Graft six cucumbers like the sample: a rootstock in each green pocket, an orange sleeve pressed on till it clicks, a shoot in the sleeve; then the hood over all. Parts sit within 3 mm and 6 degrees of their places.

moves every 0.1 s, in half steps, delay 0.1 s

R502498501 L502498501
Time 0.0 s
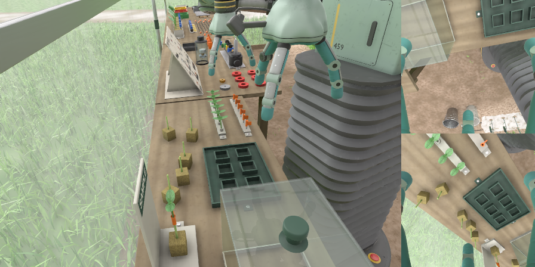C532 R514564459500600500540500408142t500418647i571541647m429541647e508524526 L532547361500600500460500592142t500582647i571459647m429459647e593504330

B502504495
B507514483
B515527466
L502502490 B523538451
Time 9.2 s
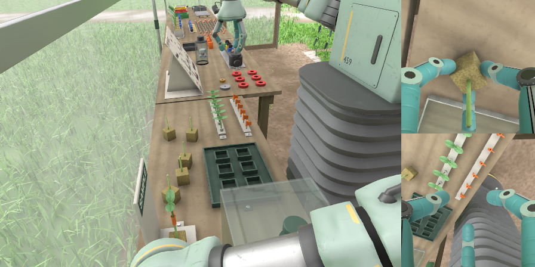C532 R522560493500600500600500509054t500465646i530518647m470518647e563519548 L484624290500600500414500551037t500525645i524487646m476487646e550536290

L502428502500496500500
L504406504500492500500
L504386504500488500500
L505376506498488500500
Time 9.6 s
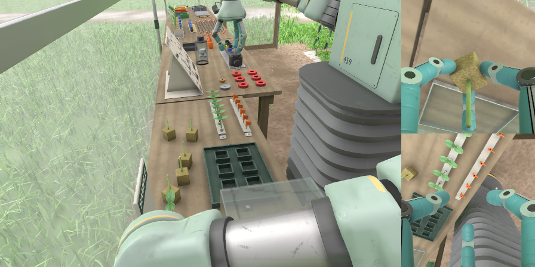C532 R522560493500600500600500509054t500465646i530518647m470518647e563519548 L484610290499600500412499548037t500525645i524487646m476487646e551530288

L507372513500490498500
L509372517500490498500
L512374527500490498500
L515378537500488500500
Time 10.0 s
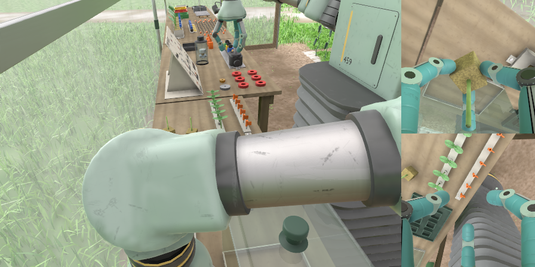C532 R522560493500600500600500508054t500465646i530518647m470518647e563519548 L485587292500600500409500542037t500525645i524487646m476487646e555518288

L523392556500490500500
L530412575500490500500
L536446597500490498500
L541476612500488498500m508502497
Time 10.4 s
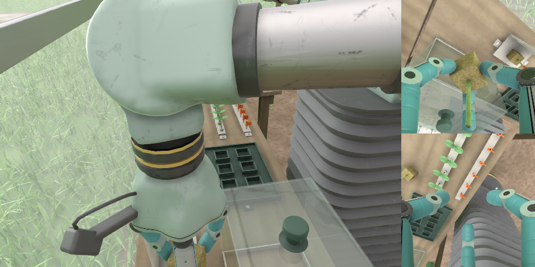C532 R522560493500600500600500509054t500465646i530518647m470518647e563519548 L489569303499600500407499535037t500525645i524487646m476487646e558507288

L544498618500488500500
L544504620500490500500
L544506618500490500500i492502497e478490522
L544504618502490498500
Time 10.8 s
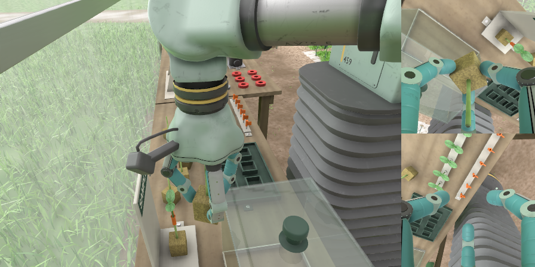C532 R522560494500600500600500509054t500465646i530518647m470518647e563519548 L495568322500600499404500529037t500525645i524487646m476487646e558504289

L544504620502488500500
L544504620502488500500
L544504620500488500500
L544502618500490500500
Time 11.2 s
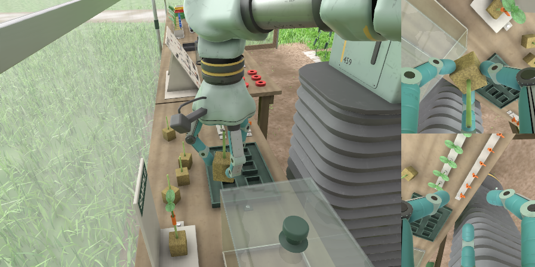C532 R522560494500600500600500509054t500465646i530518647m470518647e563519548 L504569348500600499402500522037t500525645i524487646m476487646e552503295

L544504618502490500500
L544504618502488500500
L544504618502488498500
L544504618500488498500
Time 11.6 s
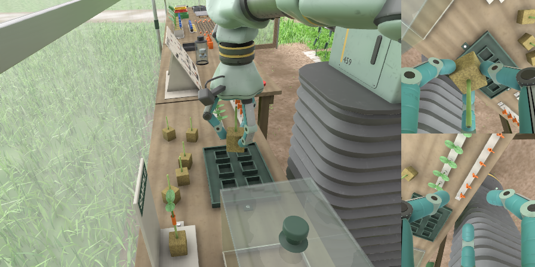C532 R522560494500600500600500509054t500465646i530518647m470518647e563519548 L511571370500600499401500515037t500525645i524487646m476487646e543502305

L544504616500490500500
L544510616502490500500e450500596
L541528608502490500500
L538552596502488500500
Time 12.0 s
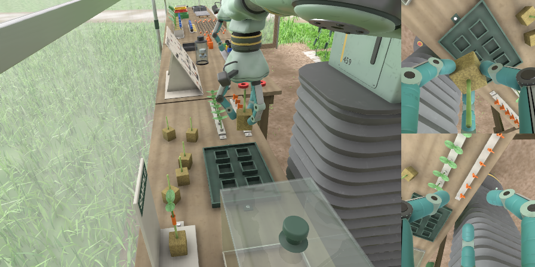C532 R522560494500600500600500509054t500465646i530518647m470518647e563519548 L519572392500600499400500509037t500525645i524487646m476487646e533501322

L530580575502488500500
L522602554502488500500
L515616533500490500500
L510620521500490500500
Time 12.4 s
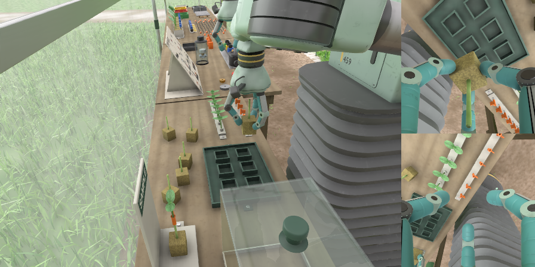C532 R522560494500600500600500509054t500465646i530518647m470518647e563519548 L524588406500600499400500501037t500525645i524487646m476487646e524509337

L507614513502490500500
L505606506502488502500
L506584501500490502500
L504560498500492502500
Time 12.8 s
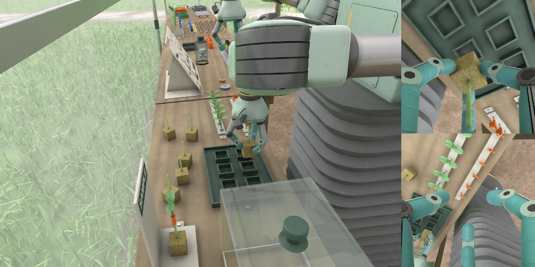C532 R522560494500600500600500509054t500465646i530518647m470518647e563519548 L525609408500600500400500494037t500525645i524487646m476487646e520525342

L502530498
hold
L502500498
hold
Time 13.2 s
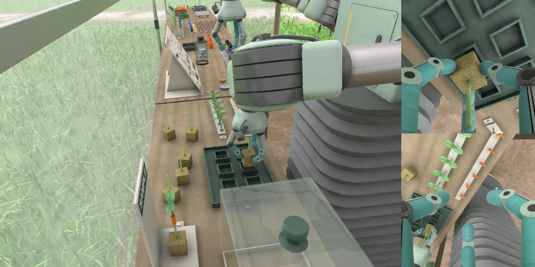C532 R522560494500600500600500509054t500465646i530518647m470518647e563519548 L525615408500600499400500492037t500525645i524487646m476487646e520532343

hold
hold
hold
L500496496
hold
L500498496
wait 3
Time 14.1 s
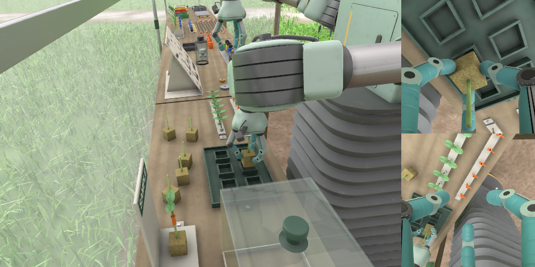C532 R522560494500600500600500509054t500465646i530518647m470518647e563519548 L525616408500600500400500492037t500525645i524487646m476487646e520532343

L504500500
L506502502500498500500
L506504502
L504506500
L502510498
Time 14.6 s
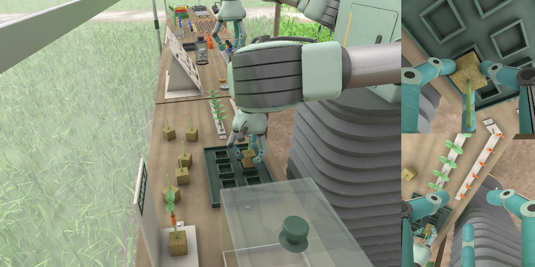C532 R522560494500600500600500509054t500465646i530518647m470518647e563519548 L525616409500600499400500491037t500525645i524487646m476487646e520532343

L502514498
L502518498
L502518498
L502516498
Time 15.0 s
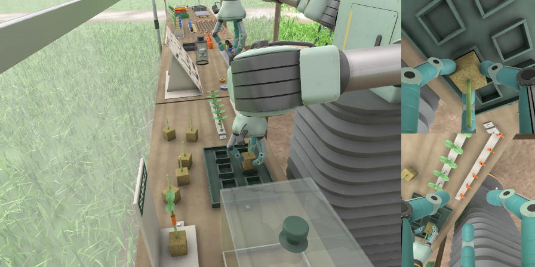C532 R522560494500600500600500509054t500465646i530518647m470518647e563519548 L525619409500600499400500491037t500525645i524487646m476487646e519534344

L502512498
L502508498
Lt500498499
hold
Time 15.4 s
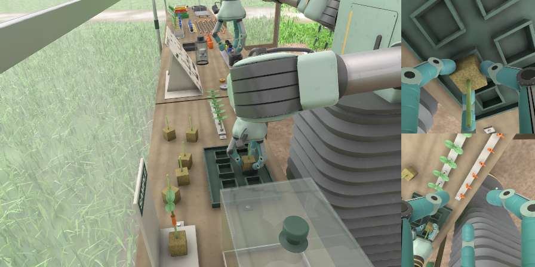C532 R522560494500600500600500509054t500465646i530518647m470518647e563519548 L525622409500600499400500491037t500525645i524487646m476487646e519537344

hold
Lt500499500i496501499m504501499
Lt500499500i500500501m501500500
Lt500501500i501499500m499499500
Lt500503500i502498500m498499500
Lt500504500i503498499m497498500
Lt500506500i505497500m495497500
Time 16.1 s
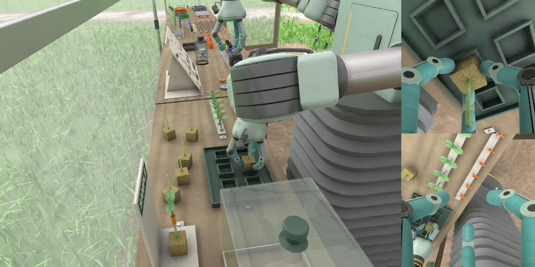C532 R522560494500600500600500509054t500465646i530518647m470518647e563519548 L525622409500600499400500491040t500527645i526486646m475486646e519537344

Lt500506500i504497500
Lt500505501
Lm499498500
hold
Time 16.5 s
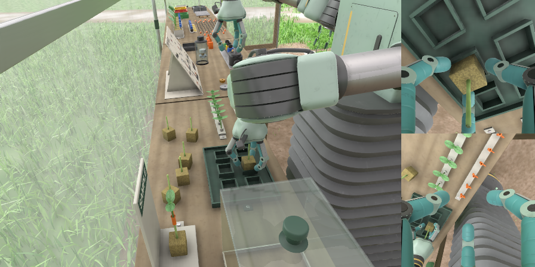C532 R522560494500600500600500509054t500465646i530518647m470518647e563519548 L525622409500600499400500491052t500534646i530483646m470484646e519537344

L502488498
L502472498
L502454498
L502442498500502500500
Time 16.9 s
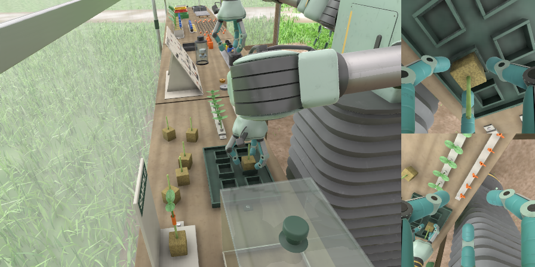C532 R522560494500600500600500509054t500465646i530518647m470518647e563519548 L525620409500600499400500491053t500535646i530483646m470482646e519536344

L496440498500512500500
L484448497500526500500
L470460493500536500500
L460472493500542500500
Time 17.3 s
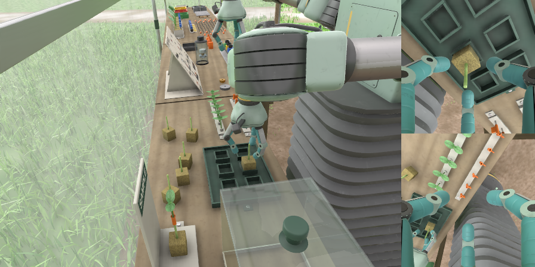C532 R522560494500600500600500509054t500465646i530518647m470518647e563519548 L523610408500600499400500501053t500535646i530483646m470482646e520528343

L455482490500542500500
L453488492500544500500
L451490492500542500500
L453490492500542500500
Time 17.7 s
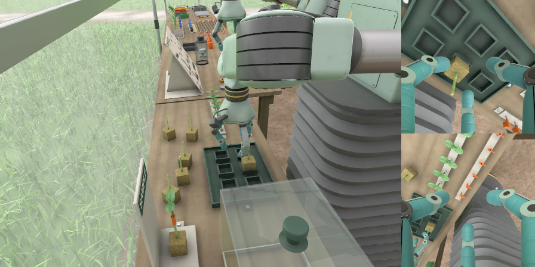C532 R522560494500600500600500509054t500465646i530518647m470518647e563519548 L514607407500600499404500528053t500535646i530483646m470482646e521523342

L453492492502542500500
L453492490502544500500
L451492490500544500500
L453492490500542500500
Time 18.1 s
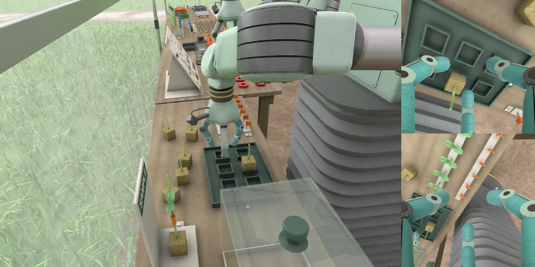C532 R522560494500600500600500509054t500465646i530518647m470518647e563519548 L506606406500600500413500550053t500535646i530483646m470482646e521521342

L453492492500542500500
L453492492500542500500
L453492492500544500500
L453492490500542502500
